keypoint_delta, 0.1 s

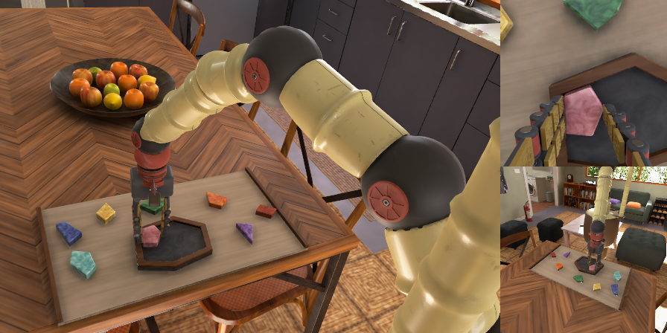R -138 789 787, 0 100 0, 96 0 29, 47. Camera 842, 8 58 81, 99 -13 0

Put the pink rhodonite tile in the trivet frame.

R500500500487500496513500503
